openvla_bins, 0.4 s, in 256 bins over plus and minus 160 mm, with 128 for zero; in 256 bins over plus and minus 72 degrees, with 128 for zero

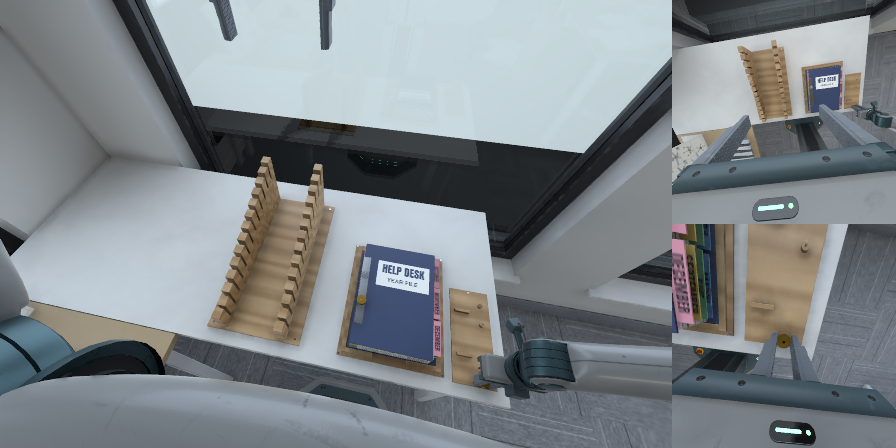R 374 395 707, 0 58 82, 98 16 -12, 24. L -81 -262 386, 0 58 81, 98 16 -12, 128. Base. Head 12 54. Camera 819, 0 -58 -82

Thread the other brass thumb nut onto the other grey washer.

128 119 116 128 126 125 0 128 128 128 128 128 128 255 128 128 128 128 128
